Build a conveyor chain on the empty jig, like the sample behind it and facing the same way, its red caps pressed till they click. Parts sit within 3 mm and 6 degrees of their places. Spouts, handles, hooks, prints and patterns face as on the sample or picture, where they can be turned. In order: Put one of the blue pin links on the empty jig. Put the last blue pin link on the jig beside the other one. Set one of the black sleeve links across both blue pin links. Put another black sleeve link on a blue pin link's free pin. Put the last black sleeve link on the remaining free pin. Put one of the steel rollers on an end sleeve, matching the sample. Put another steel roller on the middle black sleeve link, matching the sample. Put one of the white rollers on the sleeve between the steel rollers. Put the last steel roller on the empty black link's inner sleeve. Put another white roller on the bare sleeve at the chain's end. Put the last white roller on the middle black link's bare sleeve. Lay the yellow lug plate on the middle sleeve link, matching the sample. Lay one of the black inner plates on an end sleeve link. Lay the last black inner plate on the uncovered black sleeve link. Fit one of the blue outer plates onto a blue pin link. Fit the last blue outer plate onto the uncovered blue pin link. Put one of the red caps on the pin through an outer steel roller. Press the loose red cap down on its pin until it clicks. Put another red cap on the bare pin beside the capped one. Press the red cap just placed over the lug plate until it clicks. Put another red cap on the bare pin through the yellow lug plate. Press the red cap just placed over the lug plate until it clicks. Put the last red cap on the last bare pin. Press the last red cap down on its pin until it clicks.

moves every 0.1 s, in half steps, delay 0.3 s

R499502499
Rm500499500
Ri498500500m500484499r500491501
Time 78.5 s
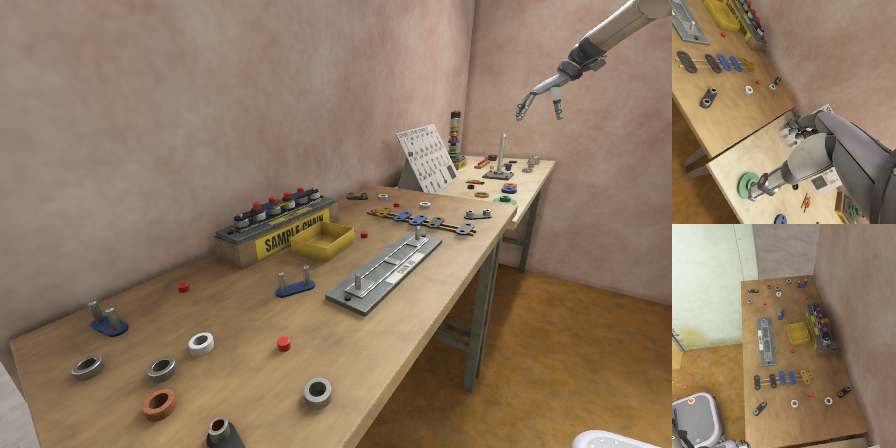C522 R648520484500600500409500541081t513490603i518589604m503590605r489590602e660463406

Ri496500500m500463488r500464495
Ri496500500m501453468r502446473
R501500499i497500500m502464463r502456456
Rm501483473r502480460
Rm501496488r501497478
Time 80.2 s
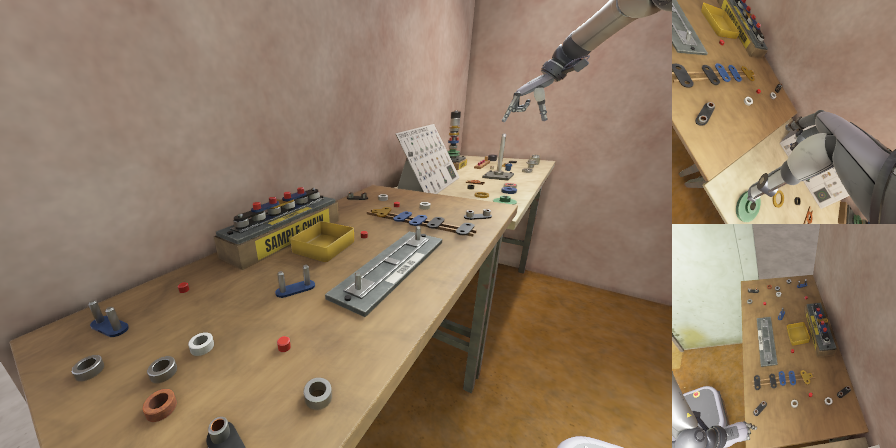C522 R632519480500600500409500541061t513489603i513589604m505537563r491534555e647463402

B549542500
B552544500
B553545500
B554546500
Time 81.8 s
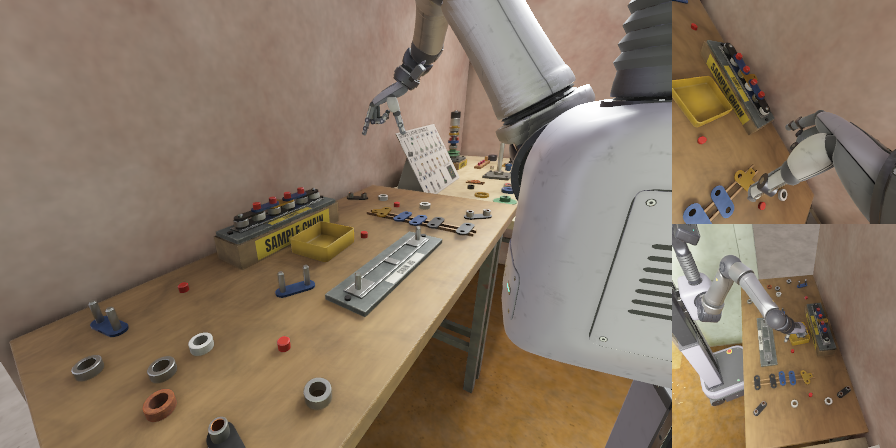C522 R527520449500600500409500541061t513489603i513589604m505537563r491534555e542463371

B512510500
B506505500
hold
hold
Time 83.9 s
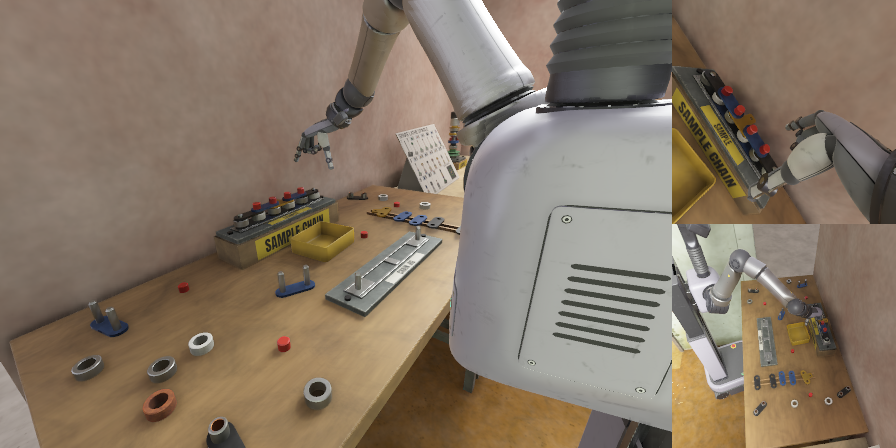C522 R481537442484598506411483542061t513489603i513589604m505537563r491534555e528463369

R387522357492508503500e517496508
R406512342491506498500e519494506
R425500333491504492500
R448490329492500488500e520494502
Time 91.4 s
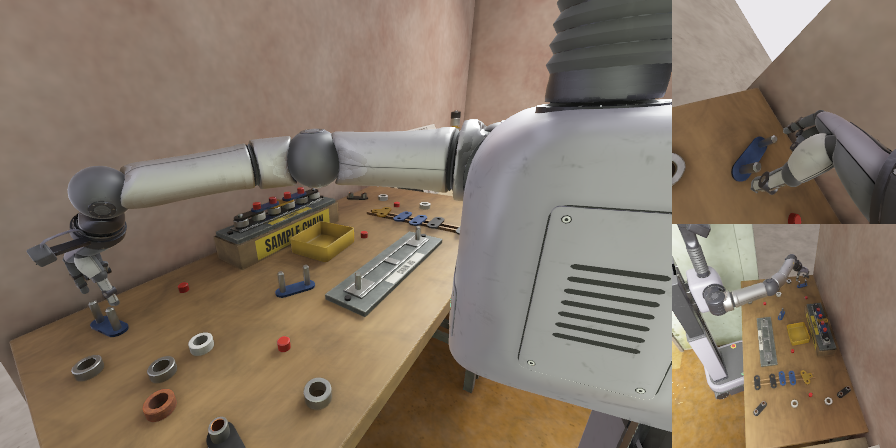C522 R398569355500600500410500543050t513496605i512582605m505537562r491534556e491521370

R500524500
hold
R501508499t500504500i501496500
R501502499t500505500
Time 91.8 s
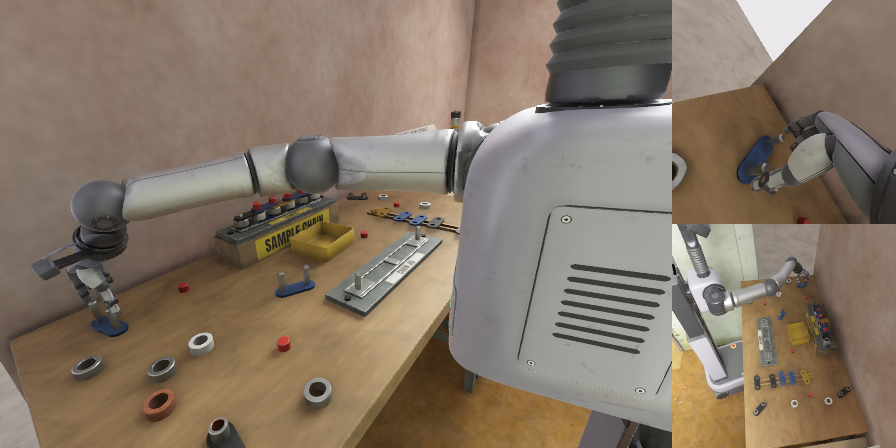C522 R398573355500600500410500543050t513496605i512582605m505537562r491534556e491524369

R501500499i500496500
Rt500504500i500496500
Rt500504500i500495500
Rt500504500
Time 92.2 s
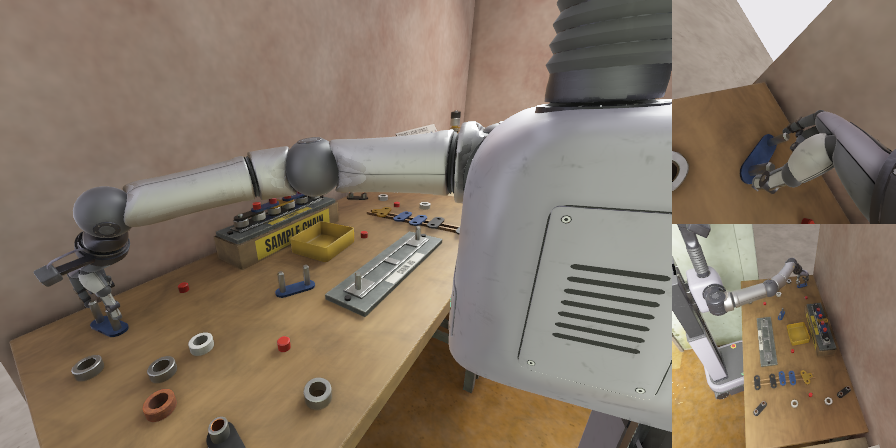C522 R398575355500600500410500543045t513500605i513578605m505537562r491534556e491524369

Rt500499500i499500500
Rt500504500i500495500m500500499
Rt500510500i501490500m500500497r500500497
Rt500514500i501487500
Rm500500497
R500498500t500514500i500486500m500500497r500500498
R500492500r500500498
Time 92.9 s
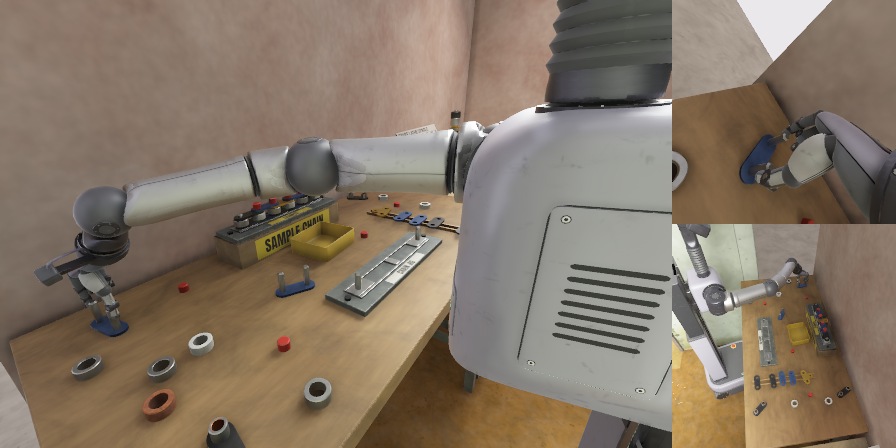C522 R398575355500600500410500543039t513504605i513574605m505537561r491534554e491524369

R503480497500498500500i501486499m500500497r500500498
R510464493500494500500r500500498
R522448485500486497500e514478529
R539436476498476496500m500500498r500501498
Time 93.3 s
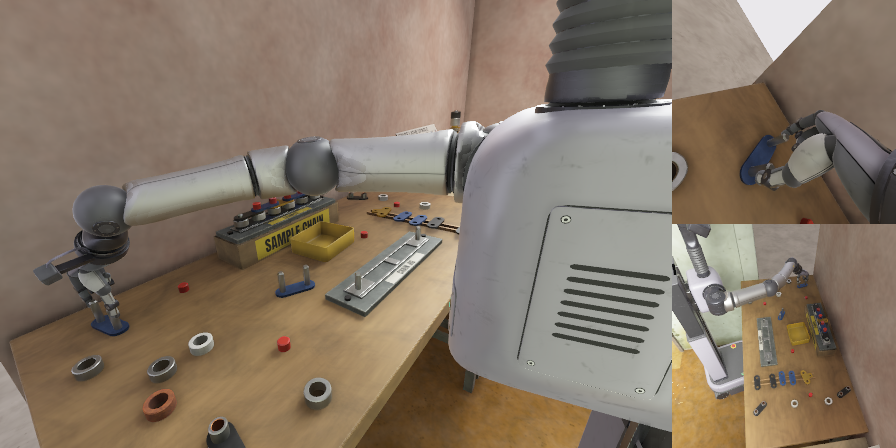C522 R397574355500600500410500543038t512504605i512573606m505537557r491534551e491524369

R554434468498466493500
R565440462498458493500
R572456458497456492500t501515499m500501498r500501498
R573474456498454490500e532492548
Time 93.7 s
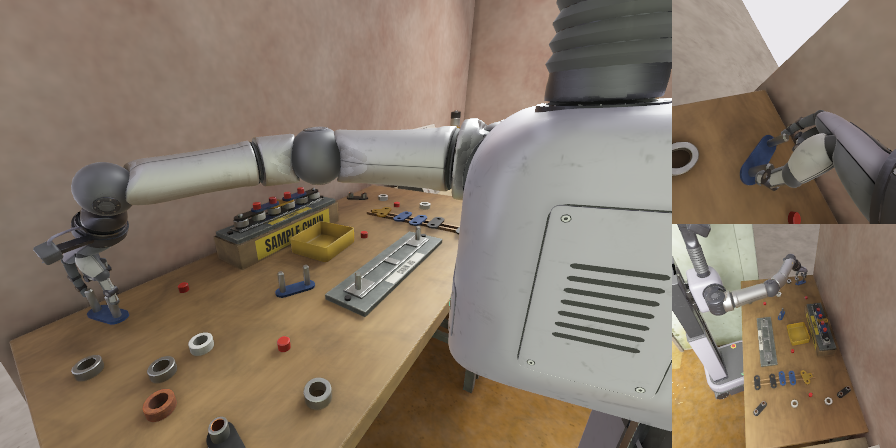C522 R401566353502600500406502535038t512504605i513573605m505537555r491534549e492521373

R575488455498454490500
R575496455500452492500
R570500456500454492500
R565500459500460492500
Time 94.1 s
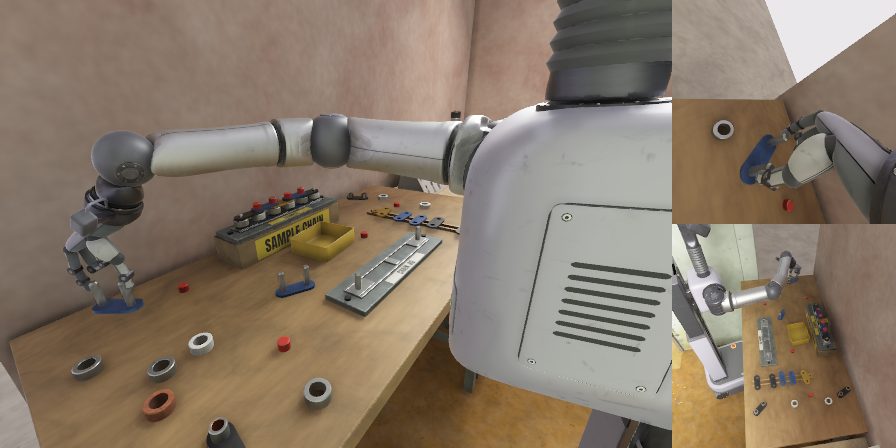C522 R413559346506600500401506510039t513504605i513573605m505538553r491536547e498516382

R551500468501468493500
R533500479500478494500
R519502488
hold
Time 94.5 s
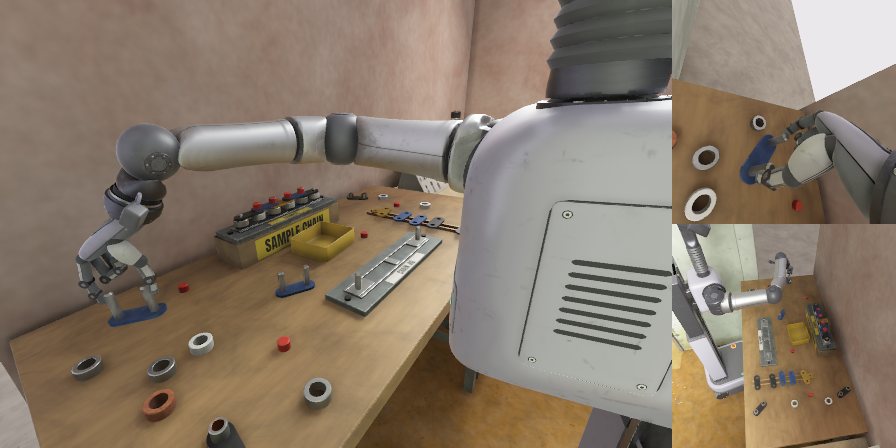C522 R425558339510599502402511485039t513504605i513573605m505538553r491536547e502516388

hold
hold
hold
Rt502514500r500501500 B499498500
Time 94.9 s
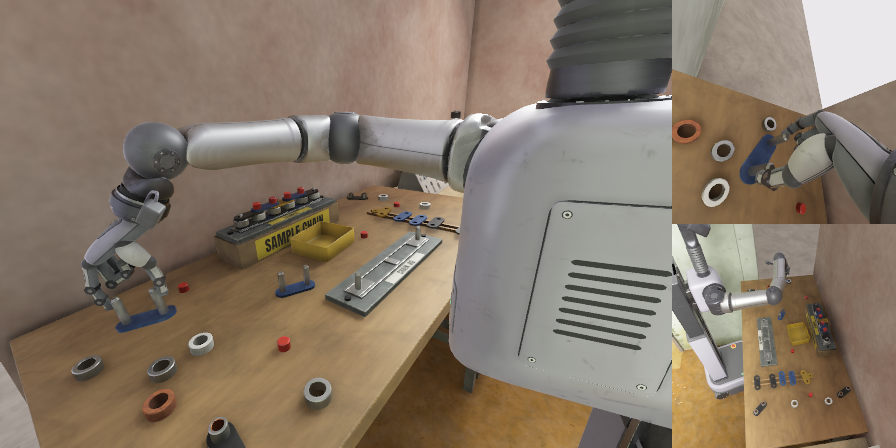C522 R428558337512599503403512478039t513504605i513573605m505538553r491536547e504516389

B497491500
B494481500
R503498503 B490470500
Re500506500 B487461500
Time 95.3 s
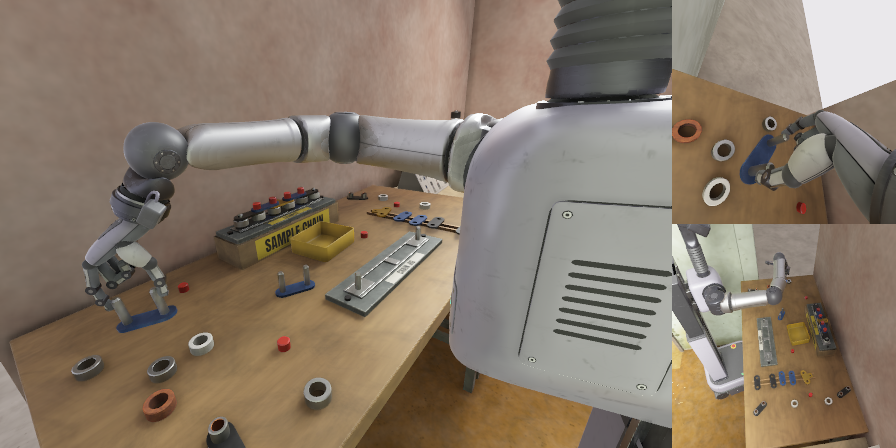C522 R428558337512599503403513478039t513504605i513573605m505538553r491536547e504516389

B484453500
B482447500
B481442500
B480439500
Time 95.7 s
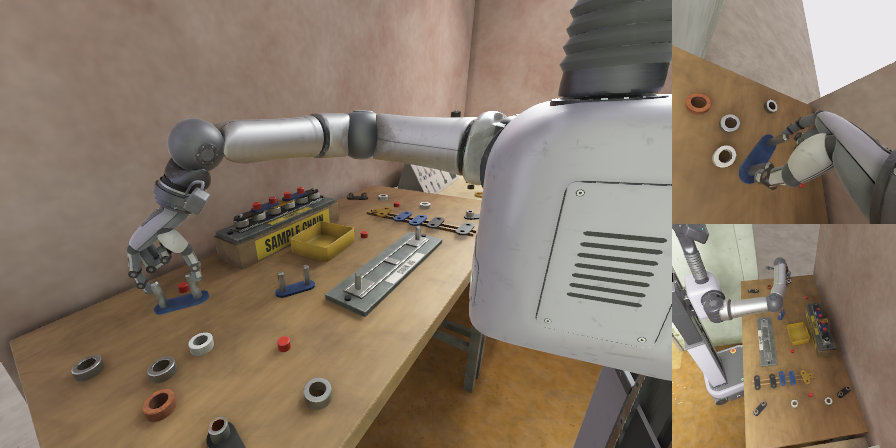C522 R438558348512599503403512478039t514504605i513573605m505538553r491537547e512516398

B479437500
Rt499514500 B479437500
B480438500
B481441500
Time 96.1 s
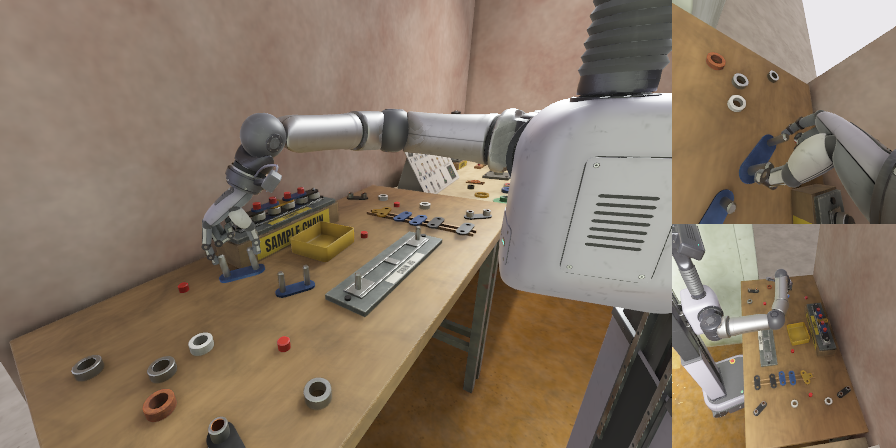C522 R457558368512599503403512478039t514504605i513573605m505538553r491537547e530517418

B482446500
B484452500
B486460500
B489468500
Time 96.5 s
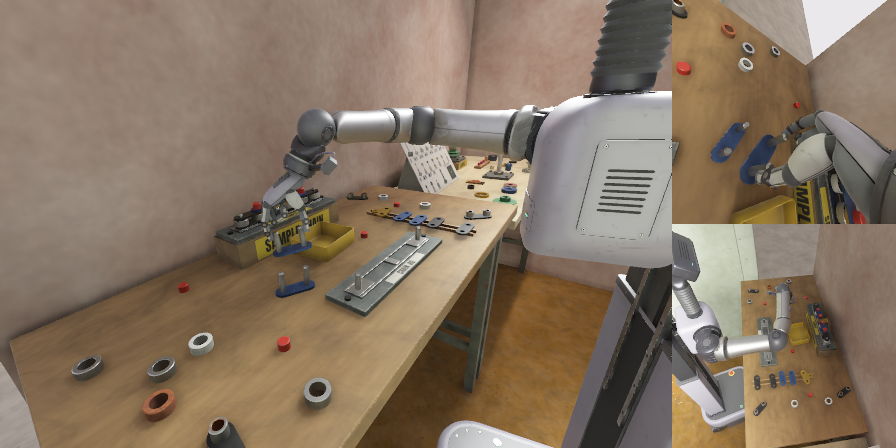C522 R476558389512599502403512478039t513504605i513573605m505538553r491537547e549517439

B492478500
B496488500
hold
hold
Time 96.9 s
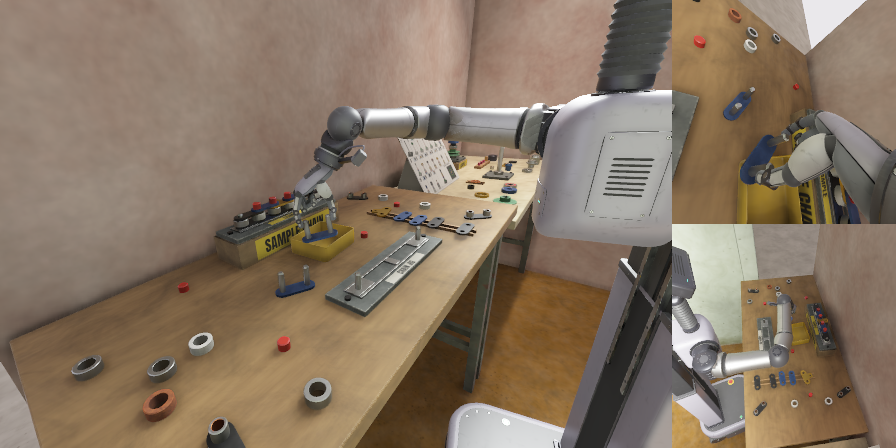C522 R488558402512599502403512478039t513504605i513573605m505538553r491537547e562517453

hold
hold
hold
R507498495500496500500t501514499
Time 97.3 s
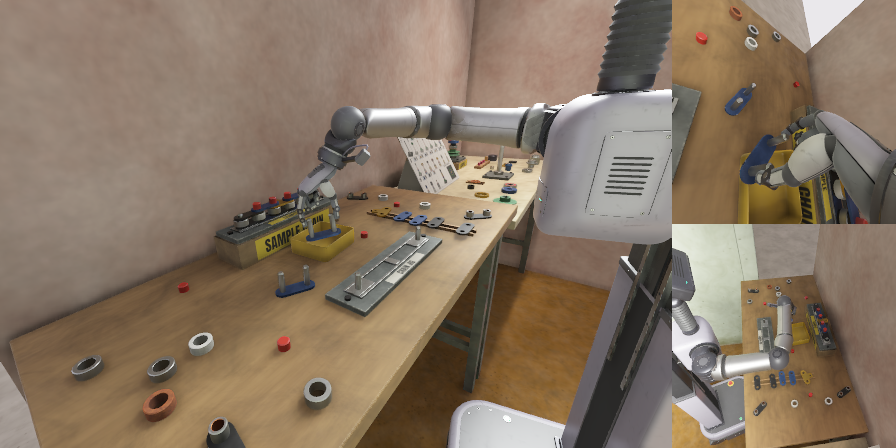C522 R488558403512599503403512478039t513504605i513573605m505538553r491537547e564517455

R514496491501492499500
R530494482501482496500
R546496471501472496500
R561498461503462494500
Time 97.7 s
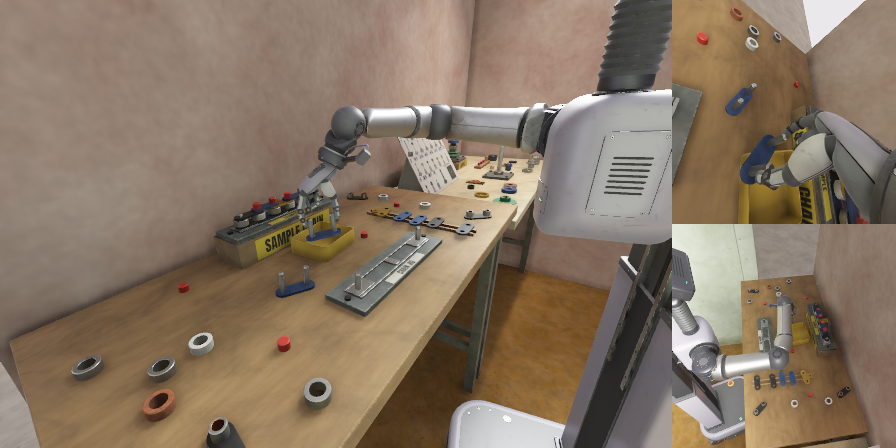C522 R489558403512599503403513477039t513504605i513573605m505538553r491537547e564517455

R569500455503456494500e510506512
R573502453504454493500
R575502452504454493500
R576508453505454491500
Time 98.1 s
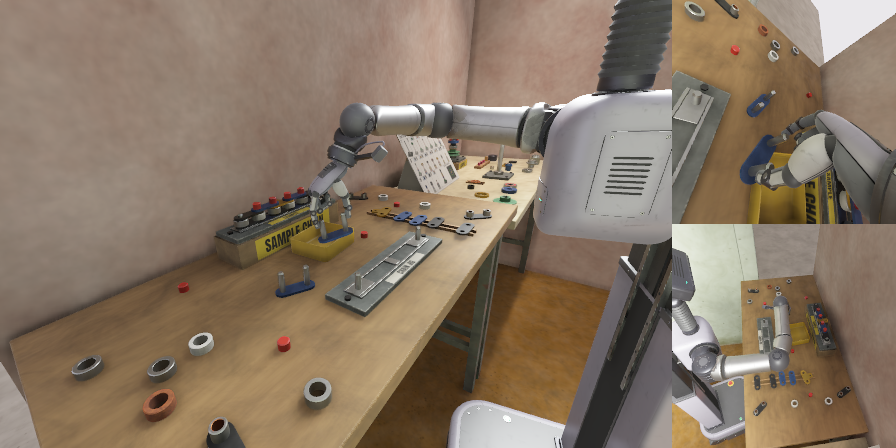C522 R497557398514599506409515462039t513504605i513573605m505538553r491537547e565516456

R575514455505454491500e501506501
R569532458504458493500e499516499
R559546462504462496500e496524496
R543546471503474497500
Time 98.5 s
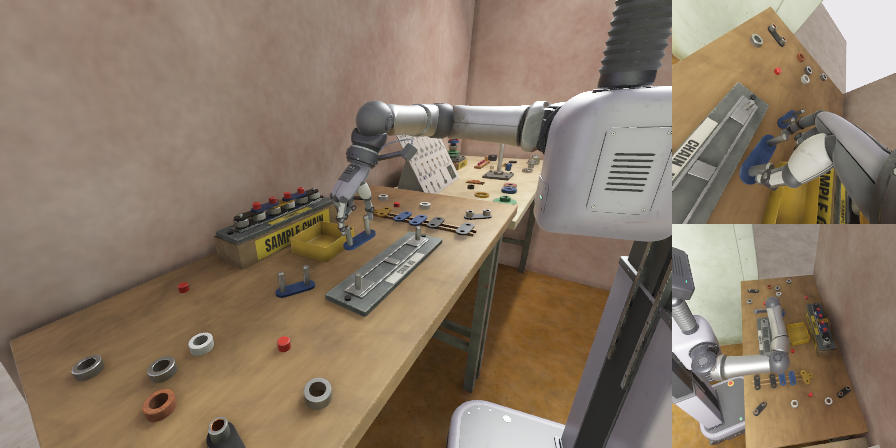C522 R509558391515598513423520440039t513504605i513573605m505538553r491537547e567517458

R528540482503484497500
hold
R506512497
hold
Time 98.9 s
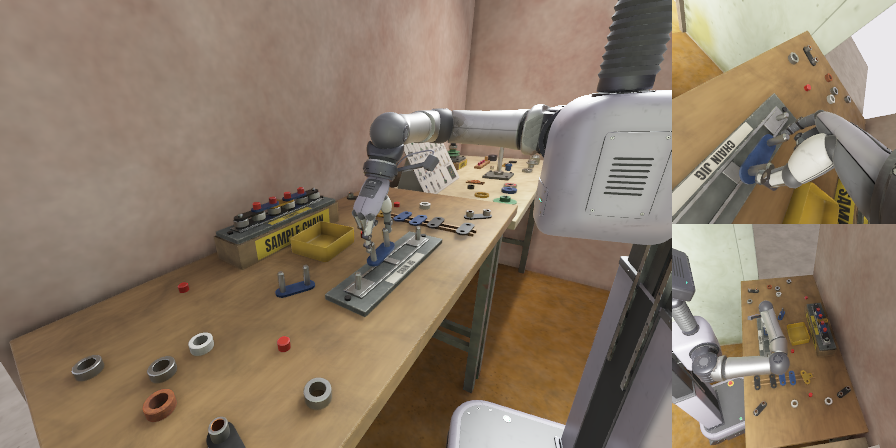C522 R519564385515597518437523426039t513504605i513573605m505538553r491537547e566520458

hold
hold
hold
hold
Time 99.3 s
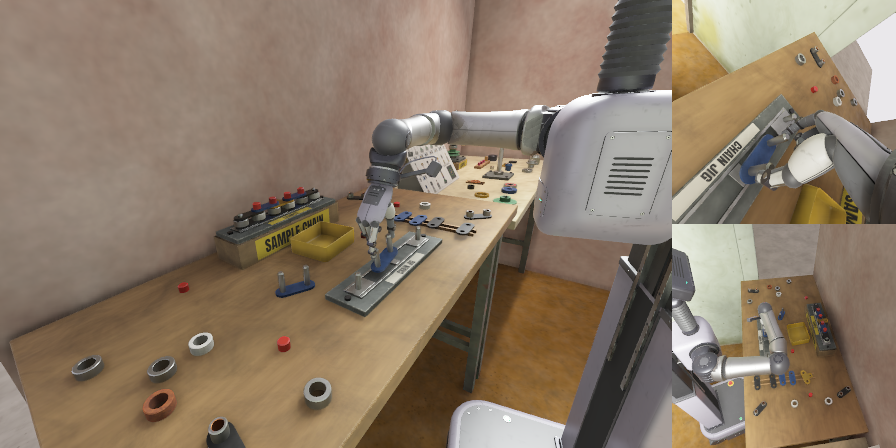C522 R520567385515597519438524425039t513504605i513573605m505538553r491537547e566521458

R499502499
R497504497
R496506496
R494510495
R495512493
R494512492
R493508490499500501500
R491506489
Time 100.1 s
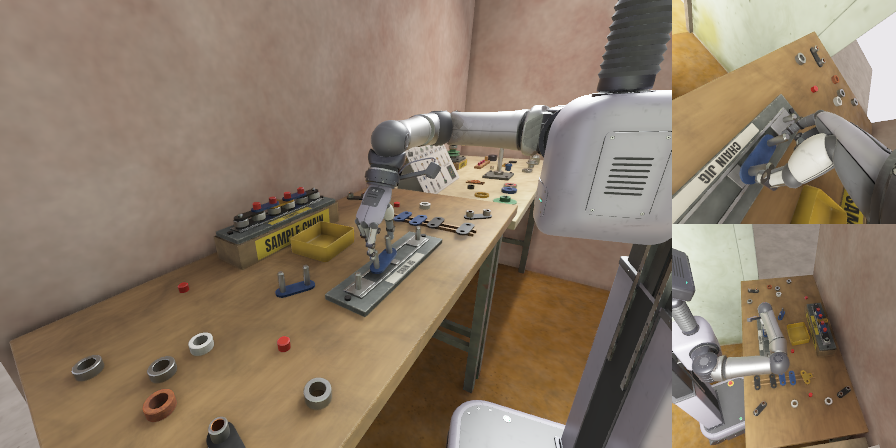C522 R519567384515597519438524425039t513504605i513573605m505538553r491537547e566521457

R492506488
R492506488
R493506490499500501500
R497506497493500505500
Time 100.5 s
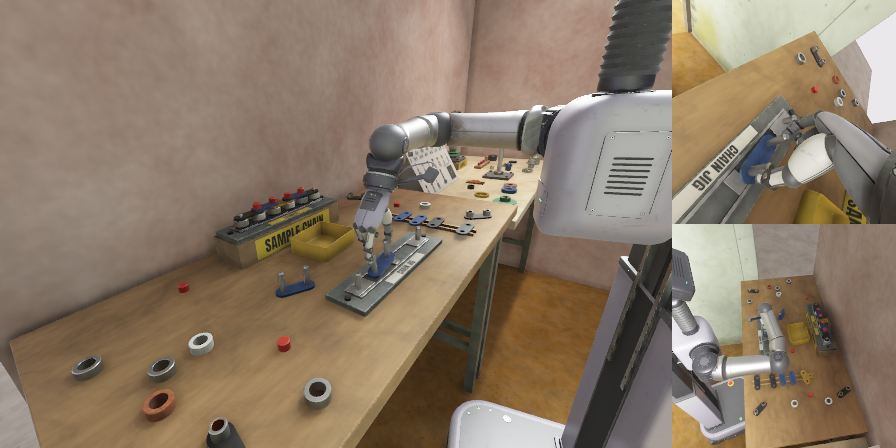C522 R518569383515597518438524425039t513504605i513573605m505538553r491537547e565522456

R503508503488500510500
R507508507485500513500e529524530
R507508507484500515500
R507508507485500513500
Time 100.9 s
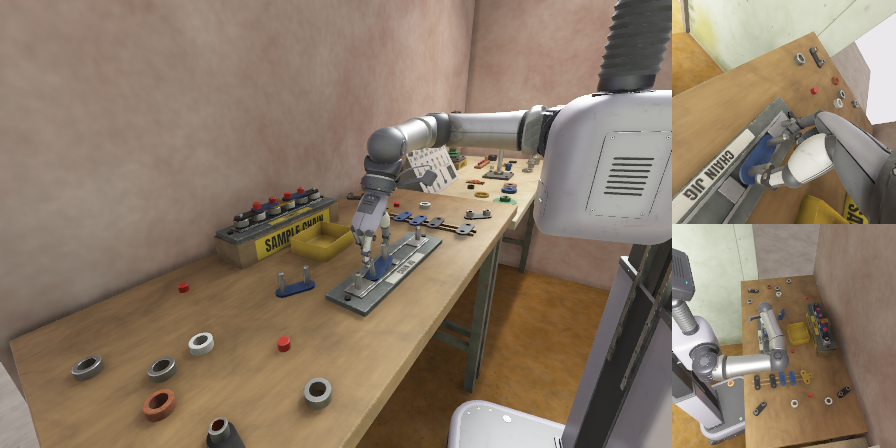C522 R517570381514597517438522425039t513504604i513573605m505538553r491537547e564522455

R507508507485500513500
R509510508483500512500
R507510507485500511500
hold
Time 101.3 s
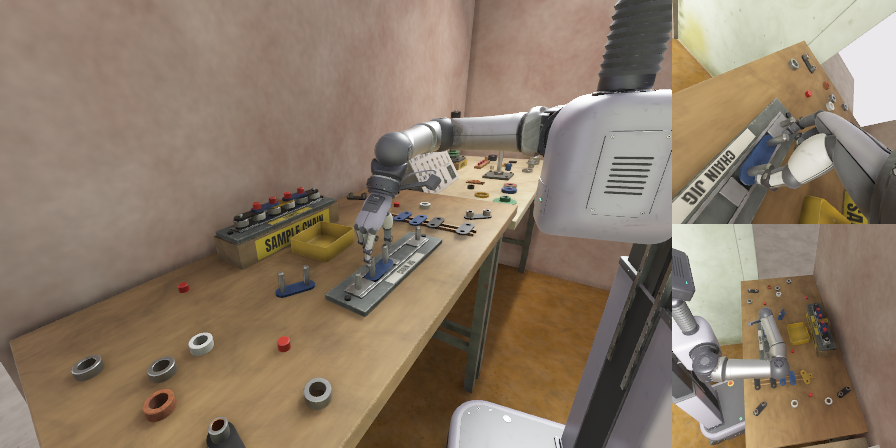C522 R517571383507599508437511423039t513504604i513573605m505538553r491537547e569526460

R503504503
Rt502514500i500487500
hold
hold
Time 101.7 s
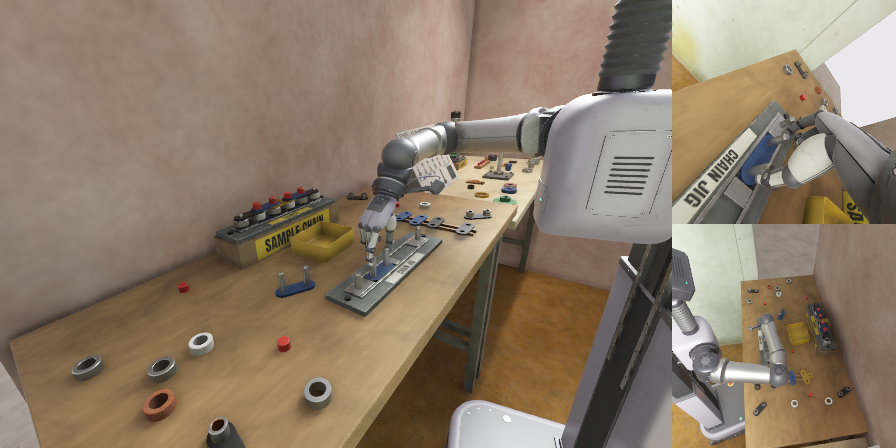C522 R518572383500600500437500423039t513504604i513573605m505538553r491537547e574529464

hold
Rt501511500i501489500
Rt500504500i500496500
R499502499t500499500i500501500
R499498499t500498500i500502500
R500484500t500497500i500503500
R499470499t500500501i500500501
R490460496499502501500t500496500i500504500
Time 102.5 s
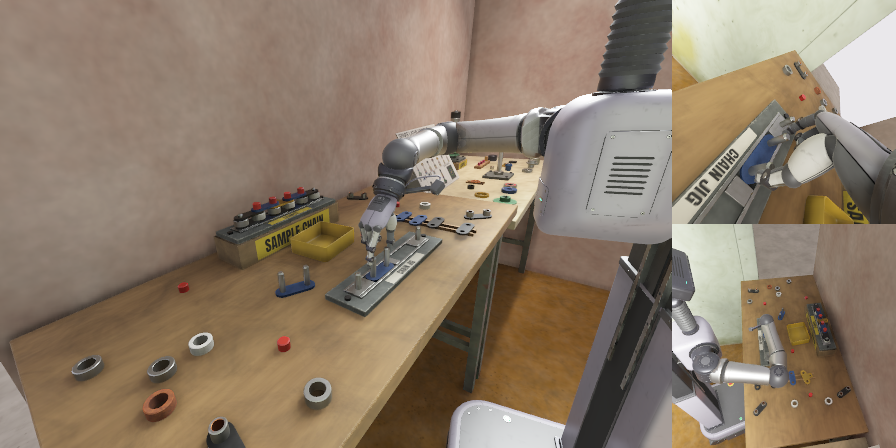C522 R518572384500600500437500423040t514504605i512575605m505538553r491537547e574529464

R473460494500508500500t499495500i500505500m500499504r500499504e482486487
R442472490500518500500m500498506
R410486485500528500500m500499506r500499504
R385496481501534501500m500500505r500499504
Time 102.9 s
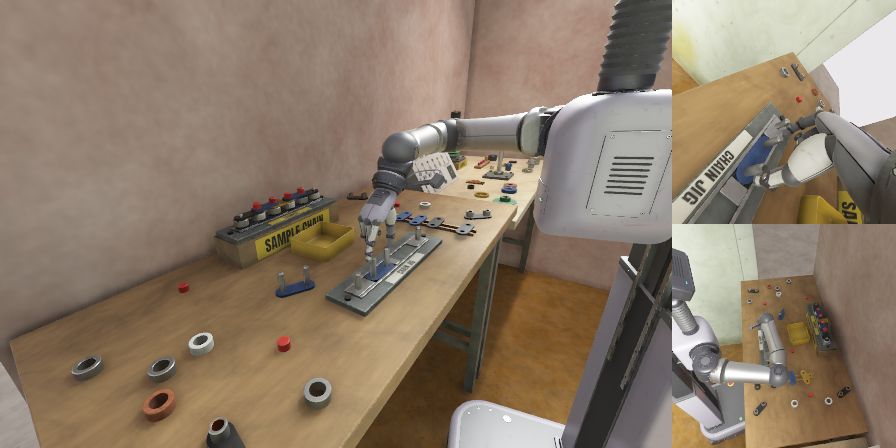C522 R518568384500600499436500423044t514501605i512577606m505538553r491537547e574527464

R370500478501538501500i501500500m500501504r500499504e431492428
R365500476501540501500r500499503e432494415
R366502477501542501500m500500502r500499502e437494412
R383504479500536503500e444496413
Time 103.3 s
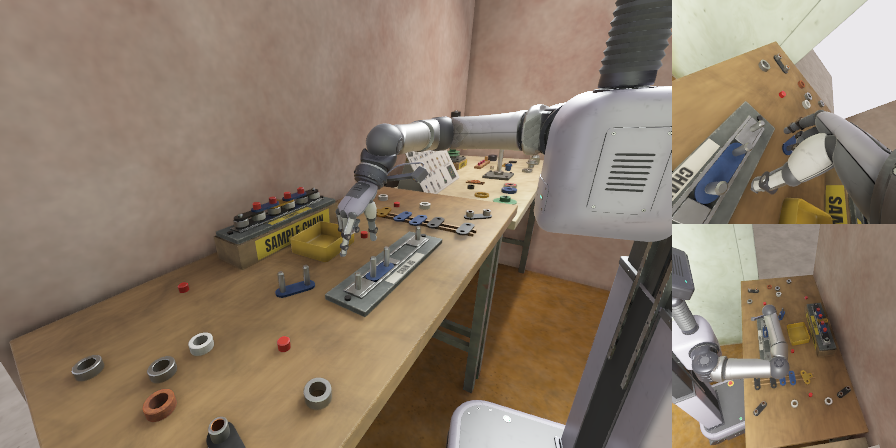C522 R505564382500600499427500432050t513496605i512582605m505536559r491535552e567525458

R406514484500530503500
R442520490
R469526496501510501500
R489520498
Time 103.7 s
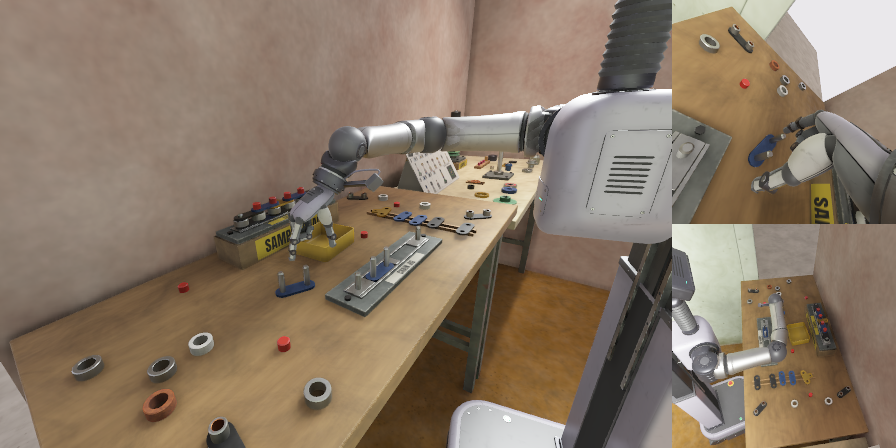C522 R484564378500600500413500450050t512496605i513582605m505537562r492534555e556524443

R497512500500502500500
hold
hold
hold
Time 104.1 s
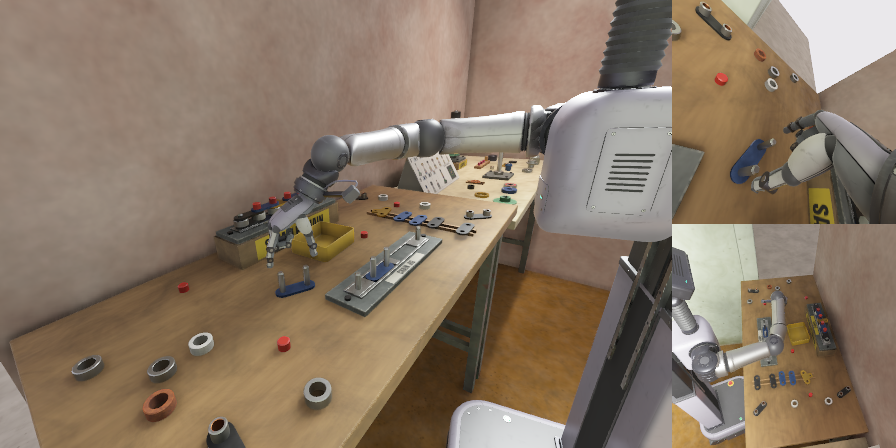C522 R476567377500600500410500457050t512496605i513582605m505536562r492534555e553525437

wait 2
R500506500
R500510500500502500500
R500518500
R500524500
R500530500500502500500
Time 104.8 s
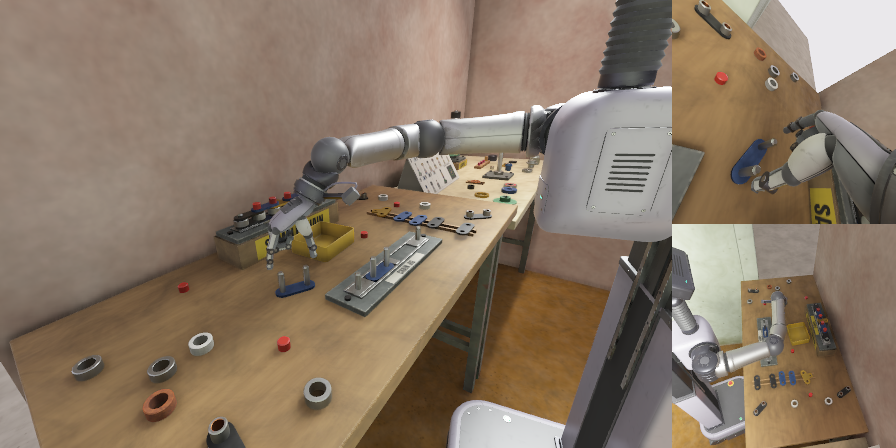C522 R476568377500600500410500457050t512496605i513582605m505536562r492534555e553525437

R500530500
R500526500
R500520500
R500514500
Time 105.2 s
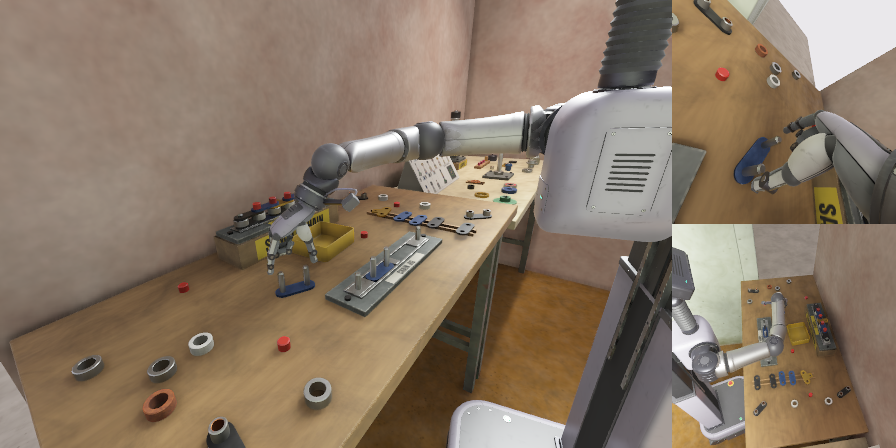C522 R476571377500600500409500458050t512496605i513582605m505536562r492534555e553526437

Rt500503500i500496500
Rt500504500i500495500
R501500499t500504500
Rt500504500i500496500
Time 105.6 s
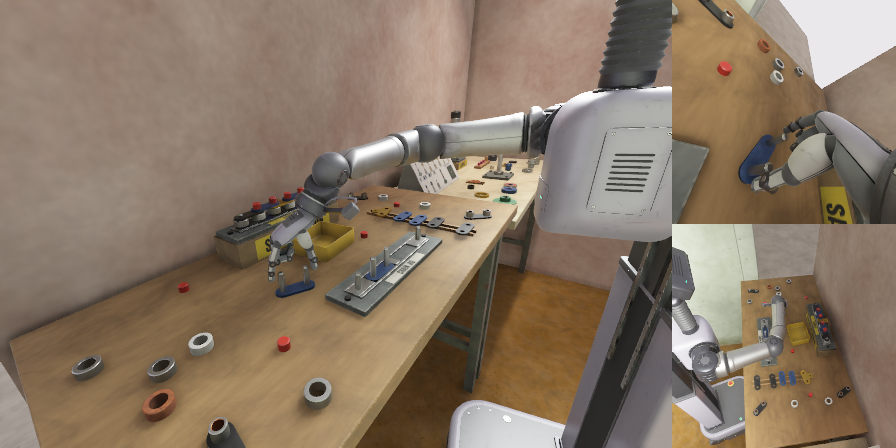C522 R476575377500600500409500459050t512496605i513582605m505536562r492534555e553527437

Rt500504500i500496500
Ri500496500
R500502500t500503500i500501500
Ri500496500
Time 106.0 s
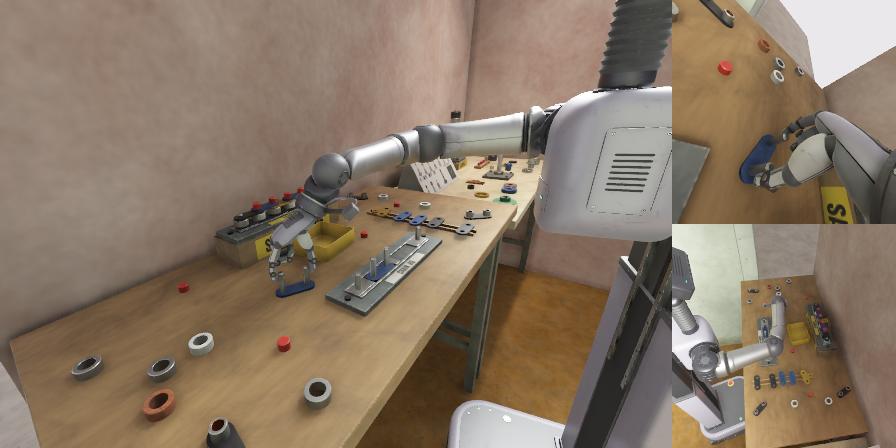C522 R476575377500600500409500459041t513502605i513575605m505536562r492534555e553527437

Rt500508500i500491500m500500498r500500498
Rt501512500i501486500m500500497
Rr500500497
R500498500t501513500i501486500m500500497
R500494500m500500497r500500498
R504480501i500487499r500500498
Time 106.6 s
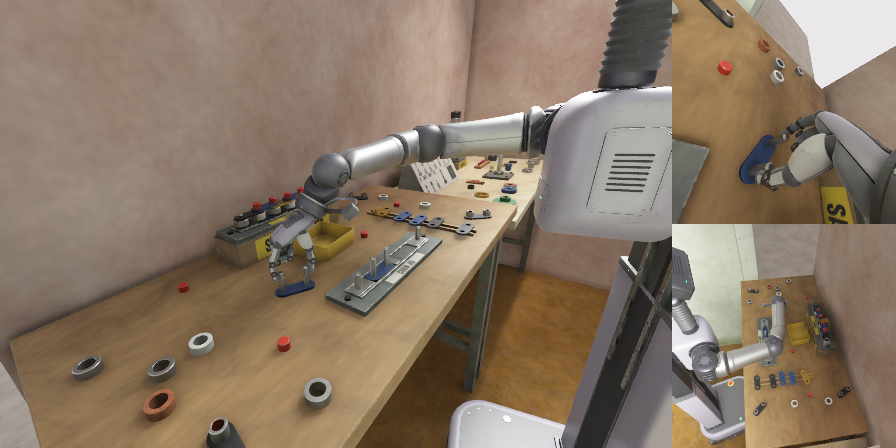C522 R476575377500600500409500459039t513504605i513573605m505537560r492534553e553527437

R510464504500498500500m500500497r500500498e505484513
R524446509501494499500e509480522
R543432518503490497500t500514499m500500498r500501498
R563428529504486493500m500500498r500501498
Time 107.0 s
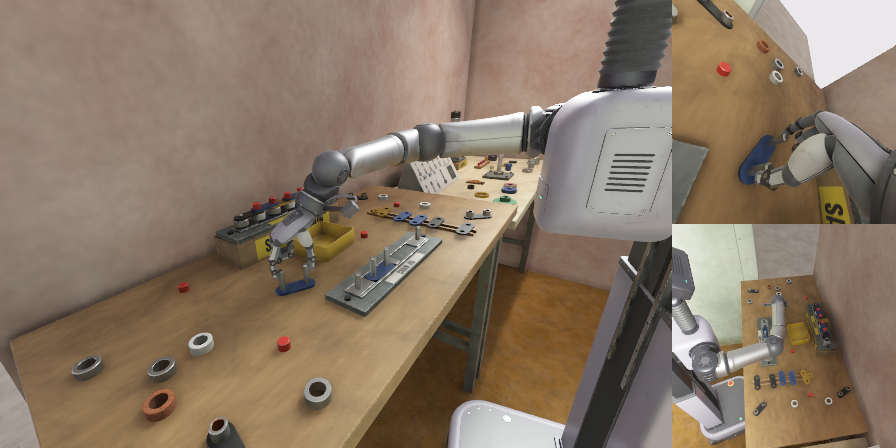C522 R476573377500600500409500459039t513503605i513573606m505537557r492534551e553527437

R581434536505482491500
R594448540505480488500
R599466543505478488500t499513500m500501499r500501499e549484567
R601482544507476490500e552494564
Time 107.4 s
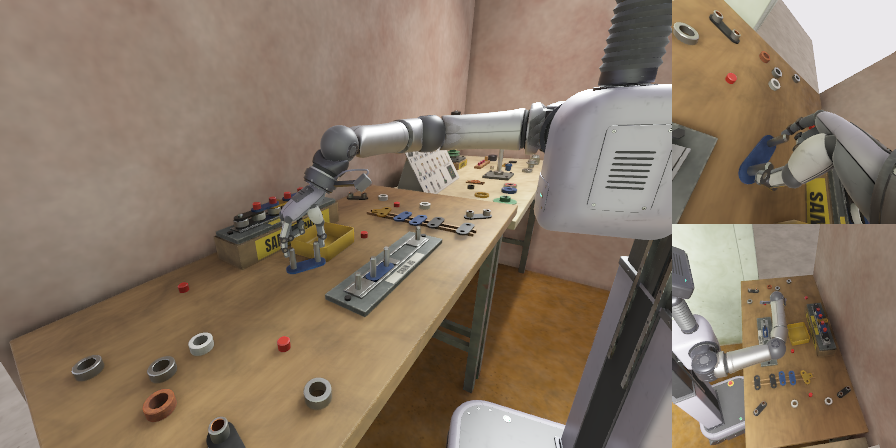C522 R483562380502600502411503454038t513504604i512573605m505537554r492535549e555523442

R602494545507476490500e556502563
R602498545507476490500
R604500544508476488500
R604502544508476488500
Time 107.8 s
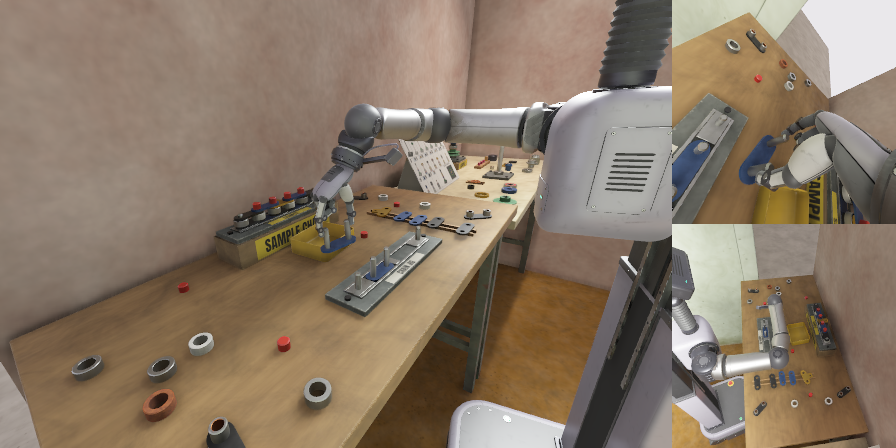C522 R499557388507600506418509443039t512504604i512573605m505537553r492536548e563519454

R604502544509478490500
R599508543509478490500e564500543
R594516540508480491500e565510541
R579530532507482493500
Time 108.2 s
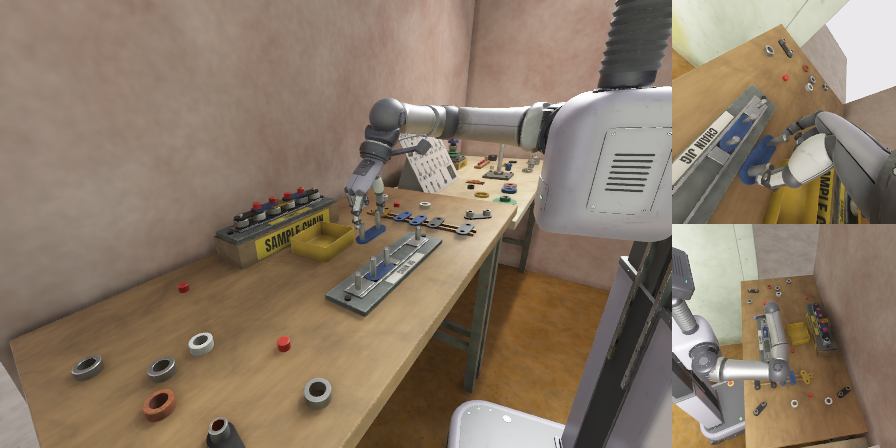C522 R516556396511599511427516433039t512504604i512573605m505538553r492536548e573518464

R560548526505486494500
R540556515504490496500
R522550509
R509534502
